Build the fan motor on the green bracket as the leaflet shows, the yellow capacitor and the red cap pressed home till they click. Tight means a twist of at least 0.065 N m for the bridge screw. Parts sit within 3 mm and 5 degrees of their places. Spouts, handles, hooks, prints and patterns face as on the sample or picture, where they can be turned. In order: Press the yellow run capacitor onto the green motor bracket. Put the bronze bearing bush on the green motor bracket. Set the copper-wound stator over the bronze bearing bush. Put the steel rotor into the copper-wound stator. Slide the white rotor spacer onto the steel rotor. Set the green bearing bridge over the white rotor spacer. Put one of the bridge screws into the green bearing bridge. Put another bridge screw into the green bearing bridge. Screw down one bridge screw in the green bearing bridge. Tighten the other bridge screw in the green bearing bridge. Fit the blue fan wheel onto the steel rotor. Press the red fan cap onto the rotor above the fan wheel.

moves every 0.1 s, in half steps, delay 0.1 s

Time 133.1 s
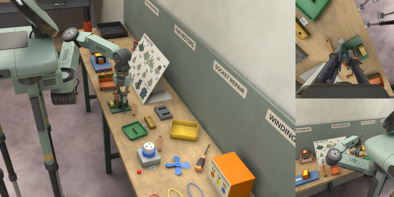C535 R476732585500600500400500499014e405675640

R503500500500430500500e493476490
R501500502500472500500
hold
hold
hold
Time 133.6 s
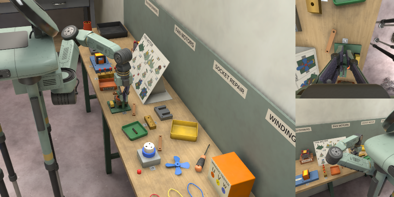C535 R477732585500600500409500458008e405672639

R498500501500508500500
R497500500500548500500
R494500499500592500500
R493500500500612500500
R494500502500616500500e521568521
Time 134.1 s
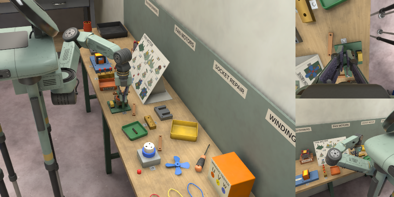C535 R476732585500600500400500492007e406677641

R492500503500616500500e510544513
R494500505500620500500e499520506
R495500506500618500500e493504500
R498500507500618500500e489494498
R498500507500620500500e490494497
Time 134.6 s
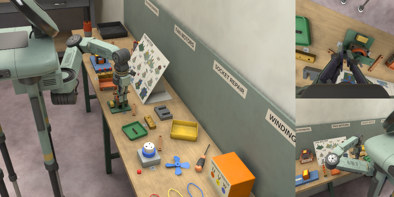C535 R475732585500600500445500583007e408687644

R500500507500616500500e496504501
R500500507500616500500e497502500
R502500506500618500500e498502501
R505500506500620500500e500500500
R505500506500616500500e498492497
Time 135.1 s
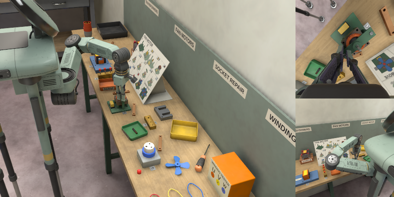C535 R475732587500600500548500588007e406687644

R505500504502616499500e503502500
R507500502502616499500e506502501
R506500501500616500500e502492499
R507500500500616500500e506500501
R506500498500618500500e506500501
